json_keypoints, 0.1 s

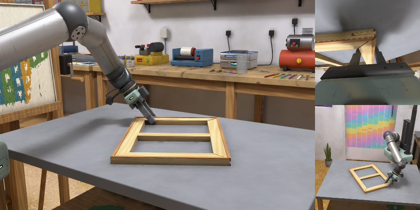R 459 575 19, 60 2 -80, -4 100 0, 40. Camera 630 -633 340, -12 97 -22, 99 12 -2
{"arm": {"points": [386.7, 572.8, 115.0, 460.1, 545.5, 19.3, 458.0, 605.2, 19.3]}}

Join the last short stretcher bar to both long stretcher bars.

{"arm": {"points": [388.0, 571.3, 114.3, 460.8, 548.6, 18.4, 459.2, 598.2, 18.3]}}
